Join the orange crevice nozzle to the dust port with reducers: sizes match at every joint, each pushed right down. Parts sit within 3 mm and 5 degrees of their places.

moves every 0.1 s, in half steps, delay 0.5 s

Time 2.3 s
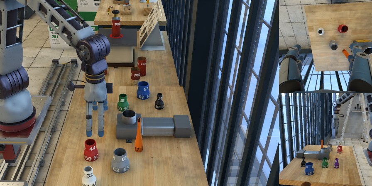C530 R468655476499600500500500600126t518426647i518574647m482574647r482426647e397555526

hold
R506506505t500504500i500496500m500496500r500504500
R514518512t500507500i500493500m500493500r500507500
R529534525t500510500i500490500m500490500r500510500
R542550535t500510500i500490500m500490500r500510500
R554566544t500509500i500490500m500490500r500510500
R559578548t500507500i500489500m500489500r500511500
R554588544499500498500t500505500i500489500m500489500r500511500
R542598533t500505500i500489500m500489500r500511500
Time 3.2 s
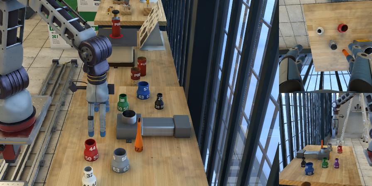C530 R470657478499600501501499600120t518431647i518568647m482568647r482432647e398555526

R525596519t500506500i500489500m500489500r500511500
R514586510t500507500i500489500m500489500r500511500
R506564505t500508500i500496500m500496500r500504500
R503546501t500509500i500496500m500496500r500504500
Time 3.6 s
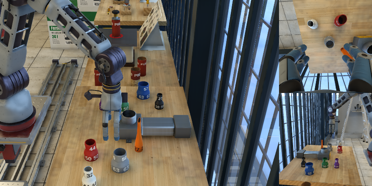C530 R481671487499600500500500600097t518443647i518555647m482555647r482444647e408559525

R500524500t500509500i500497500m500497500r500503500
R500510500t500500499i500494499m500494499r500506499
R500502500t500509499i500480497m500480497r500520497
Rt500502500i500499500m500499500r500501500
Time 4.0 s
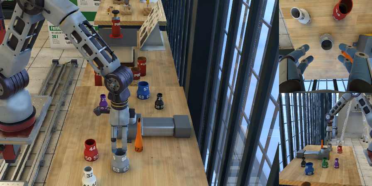C530 R486689491499600500501500600077t518450647i518543647m482543647r482457647e420565522

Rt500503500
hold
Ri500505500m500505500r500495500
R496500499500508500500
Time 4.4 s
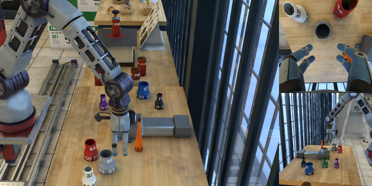C530 R486694491500600500501500600065t518457647i518538647m482538647r482462647e423567520

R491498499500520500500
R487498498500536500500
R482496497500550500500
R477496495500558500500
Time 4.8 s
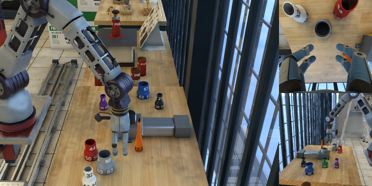C530 R486694491500600500501500600061t518461646i518538647m482538647r482462647e423567520

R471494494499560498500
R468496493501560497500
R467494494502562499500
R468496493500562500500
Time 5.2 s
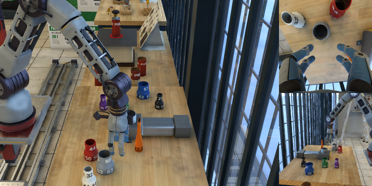C530 R484694490500600500518500598062t518461646i518539647m482539647r482461647e422566520

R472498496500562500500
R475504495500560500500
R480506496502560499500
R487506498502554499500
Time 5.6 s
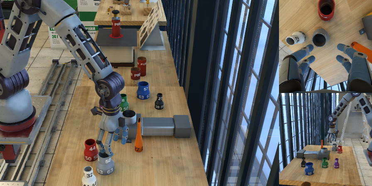C530 R478693489501600500557499582062t518461646i518539647m482539647r482461647e418564521

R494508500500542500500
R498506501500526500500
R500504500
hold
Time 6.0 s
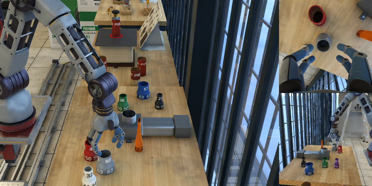C530 R473693488500600500587500550062t518461646i518539647m482539647r482461647e415562521

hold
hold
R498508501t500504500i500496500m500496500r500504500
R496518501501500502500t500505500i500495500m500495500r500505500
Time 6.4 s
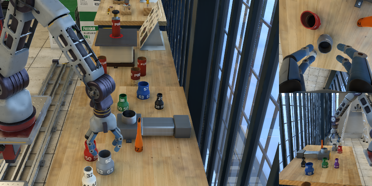C530 R471694488501600500597499526062t518461646i518539647m482539647r482461647e414562520

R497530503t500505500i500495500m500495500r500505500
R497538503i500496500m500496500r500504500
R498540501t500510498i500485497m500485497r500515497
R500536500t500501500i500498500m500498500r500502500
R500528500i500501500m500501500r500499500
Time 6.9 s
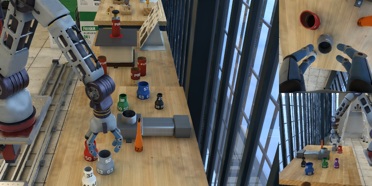C530 R471695488501600500597499526059t518462646i518538647m482538647r482462647e415563520

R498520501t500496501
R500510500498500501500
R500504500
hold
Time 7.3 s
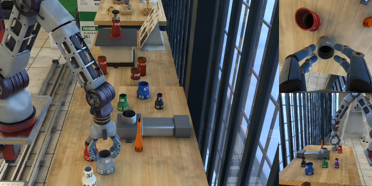C530 R471702488500600500597500526042t518470646i518528646m482528646r482472646e419565518

hold
Rt500503500i500497500m500497500r500503500
Rt500505500i500496500m500496500r500504500
Ri500496500m500496500r500504500
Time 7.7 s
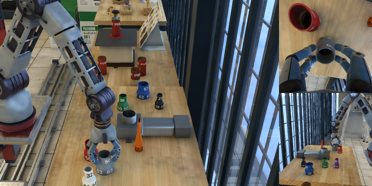C530 R471706488500600500597500526049t518467646i518532646m482532646r482468646e421567516

Rt500505500i500496500m500496500r500504500
Rt500505500i500496500m500496500r500504500
Rt500505500i500496500m500496500r500504500
Rt500505500i500496500m500496500r500504500
Rt500499500i500501500m500501500r500504500
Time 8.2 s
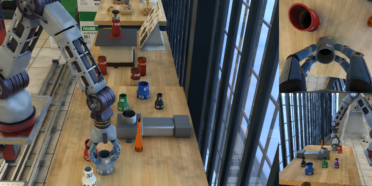C530 R471706488500600500597500526043t518471646i518530646m482530646r482470646e421567516

Rt500499500r500501500
Rt500505499i500493499m500494499r500505499
Rt500510497i500487497m500487497r500511497
Rt500510497i500487497m500487497
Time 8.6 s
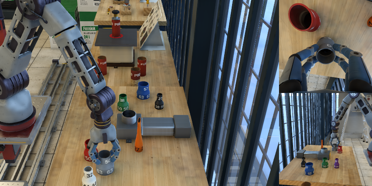C530 R471706488500600500597500526035t518475647i518526646m482526646r482475646e421567516

R500494500r500511497
R500482500
R500464500
R500448500
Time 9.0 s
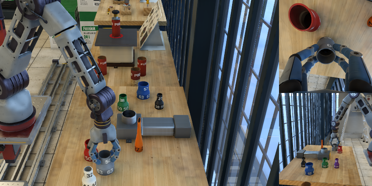C530 R471706488500600500597500526034t518476647i518526646m482526646r482476646e421567516

R500434500
R500424500
R500426500
R500436500
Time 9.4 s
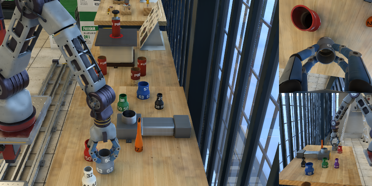C530 R471704488500600500597500526032t519477646i518525646m482525646r482477646e420567517

R500452500
R500464500
R500478500
hold
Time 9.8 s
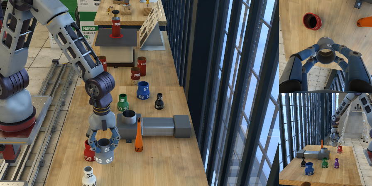C530 R471690488500600499597500526032t519477646i518525646m482525646r482477646e413561521

hold
hold
R504498513
R511496528
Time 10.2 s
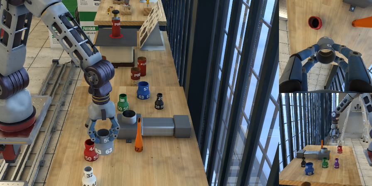C530 R471681488500600500597500526032t519477646i518525646m482525646r482477646e407558525

R518494551
R523494568502500499500
R529492585
R534490596
R536488602
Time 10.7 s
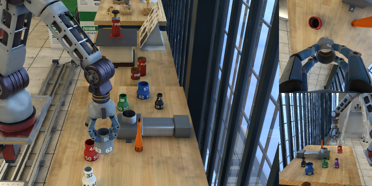C530 R471680489500600500597500526032t519477646i518525646m482525646r482477646e406558525

R539488603i500488497m500488497r500511497
R536490602t500510497i500486496m500486496r500513496
R536490602t500511497i500484495m500485495r500515495
R536492600m500484495
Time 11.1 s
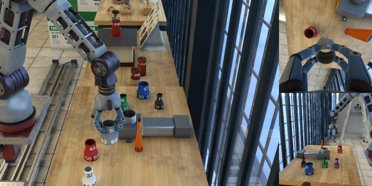C530 R475679502500600500597500526032t519477646i518525646m482525646r482477646e407557530

R534496594t499510497i500485496m500486496r500514496
R529500579t499509497i500487496m500488496r500512496
R522504564t499508498i500488497m500489497r500511497
R516508545502500499500i500489497r500510497
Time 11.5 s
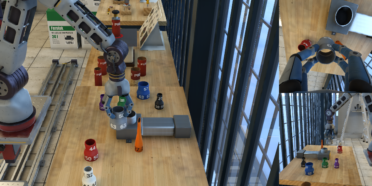C530 R483677523500600500597501526032t519477646i518525646m482525646r482477646e409557538

R509512529
R504508511502500499500
R501504504
R500500500
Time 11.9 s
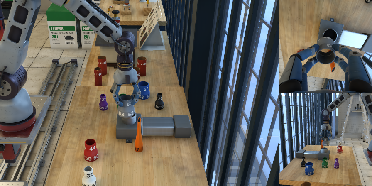C530 R490676542500600499597501526032t519477646i518525646m482524646r482477646e412558544

hold
R500500500
R500506500
R497514499
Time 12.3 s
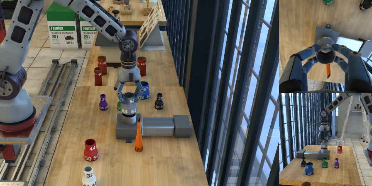C530 R492677548500600500597500526032t518477647i518525646m482525646r482477646e415559547

R497518499
R500518500
R500518500
R500520500
R500522500
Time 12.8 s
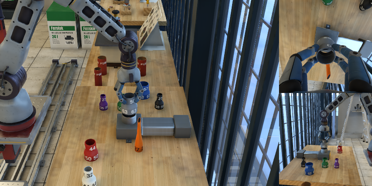C530 R492678548500600500597500526032t518477647i518525646m482525646r482477646e415560546

R500524500
R500524500
R500524500
R500520500
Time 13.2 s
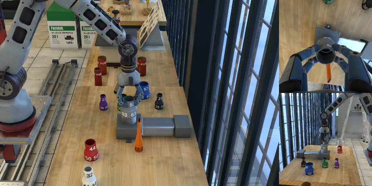C530 R492682548500600500597500526032t518477647i518525646m482525646r482477646e417560546

R500514500
R500510500
R500510500
Rt500510497i500486496m500487496r500512496
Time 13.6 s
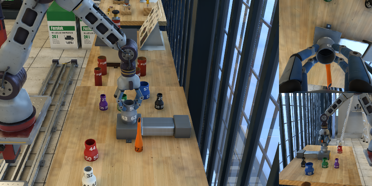C530 R492687548500600500597500526032t518477647i518525646m482525646r482477646e420562546

Rt500511496i500485495m500485496r500514496
Rt500512496i500484495r500515495
hold
Rt500509498i500488497m500488497r500511497
R500506500t500503499i500496499m500496499r500504499
